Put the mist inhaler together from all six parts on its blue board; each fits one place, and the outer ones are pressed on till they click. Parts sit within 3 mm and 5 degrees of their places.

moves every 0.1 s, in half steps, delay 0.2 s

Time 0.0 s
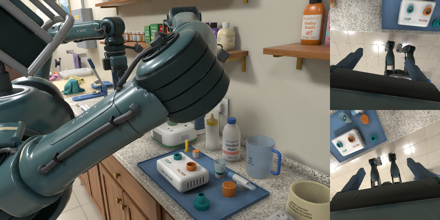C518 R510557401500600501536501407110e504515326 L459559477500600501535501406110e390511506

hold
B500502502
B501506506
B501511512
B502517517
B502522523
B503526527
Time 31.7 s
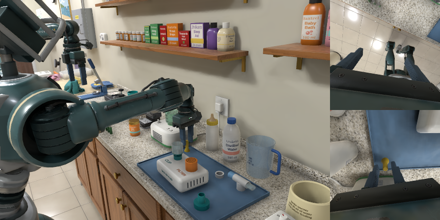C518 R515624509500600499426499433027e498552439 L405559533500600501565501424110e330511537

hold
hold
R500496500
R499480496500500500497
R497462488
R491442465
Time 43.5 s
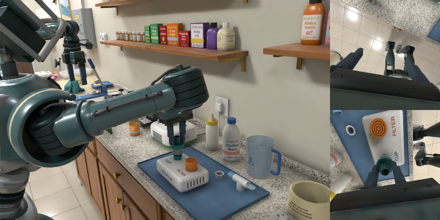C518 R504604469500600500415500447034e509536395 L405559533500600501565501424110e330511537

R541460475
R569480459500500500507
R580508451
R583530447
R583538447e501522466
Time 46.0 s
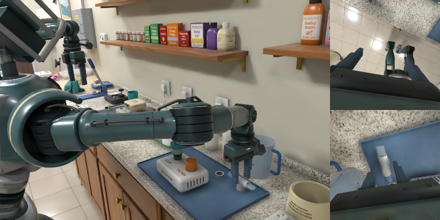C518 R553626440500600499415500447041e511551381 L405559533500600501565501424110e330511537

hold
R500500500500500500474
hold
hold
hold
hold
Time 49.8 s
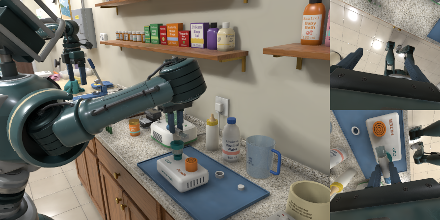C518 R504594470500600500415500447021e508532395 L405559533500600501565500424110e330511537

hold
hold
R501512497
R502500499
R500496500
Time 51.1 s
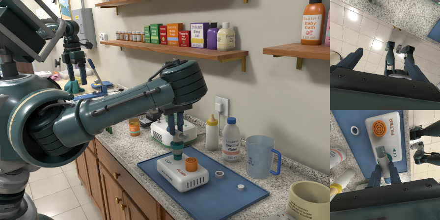C518 R504595470500600500415500447021e508533395 L405559533500600501565501424110e330511537

hold
hold
hold
hold
R499486498
R496466498498500501500
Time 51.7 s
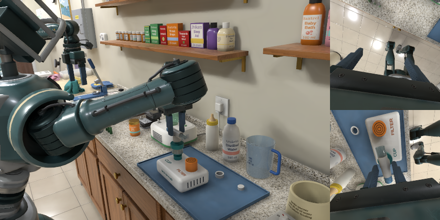C518 R504595470500600500415500447035e508533395 L405559533500600501565501424110e330511537

R483450489
R463442477
R450440468
R443442466
R452456472
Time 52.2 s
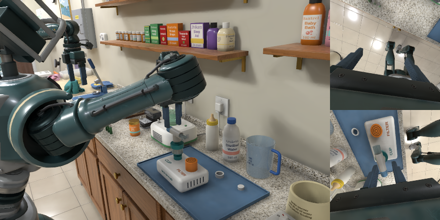C518 R500585467500600500415499447035e507529392 L405559533500600501565500424110e330511537

R467470479
R482484488
R493494497
hold
hold
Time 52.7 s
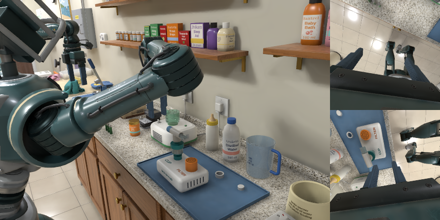C518 R489575460500600500415500447035e505525387 L405559533500600501565500424110e330511537

hold
hold
hold
hold
hold
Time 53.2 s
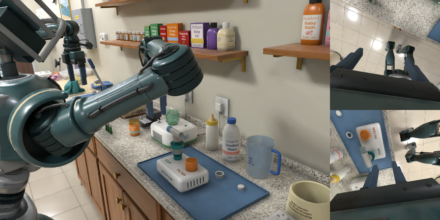C518 R489574460500600499415499447035e505525387 L405559533500600501565501424110e330511537

hold
hold
hold
hold
hold
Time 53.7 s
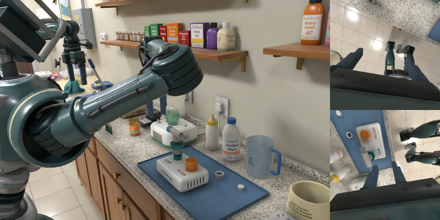C518 R489574460500600499415499447035e505525387 L405559533500600501565501424110e330511537

done
